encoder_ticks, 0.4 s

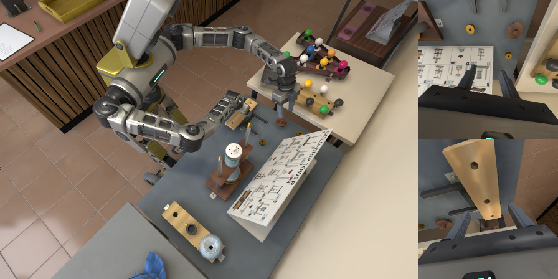R joints 81 -8 -103 76 77 -47 13, 404 213 784, 12 48 -87, -97 24 0, 84. L joints 84 33 -73 73 78 -81 9, 607 178 923, 30 -17 -94, 48 88 0, 50. Torso joints 334. Base. Camera 586 -487 1729, -23 43 -87, 90 44 -2
2966,1962,872,2915,2930,1516,2192,84,3002,2427,1217,2873,2934,1121,2147,50,334,0,0,2048

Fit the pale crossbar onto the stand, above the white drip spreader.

2962,1962,869,2912,2927,1520,2189,84,3002,2427,1217,2873,2934,1121,2147,50,334,0,0,2048
